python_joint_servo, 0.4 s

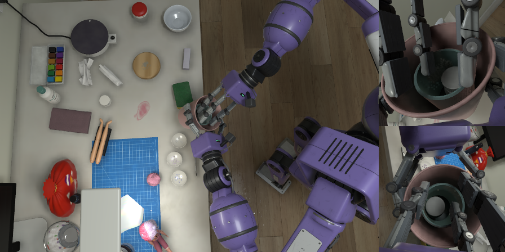R joints 108 42 -87 119 -146 26 8, 448 264 927, 12 86 -49, 79 22 58, 42. L joints -10 65 15 131 -84 10 -86, 486 266 899, 79 -55 -29, -57 -45 -69, 106. Torso joints 378. Camera 339 465 1919, 13 -13 -98, -73 -68 -1
right.servo_j([1.876, 0.729, -1.512, 2.076, -2.548, 0.462, 0.139])
right.gripper.move(0.042)
left.servo_j([-0.182, 1.137, 0.260, 2.279, -1.458, 0.182, -1.495])
left.gripper.move(0.106)
torso.move(0.378)

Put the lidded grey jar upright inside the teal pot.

right.servo_j([1.884, 0.753, -1.494, 2.127, -2.538, 0.493, 0.148])
left.servo_j([-0.185, 1.137, 0.263, 2.282, -1.459, 0.181, -1.496])
left.gripper.move(0.097)
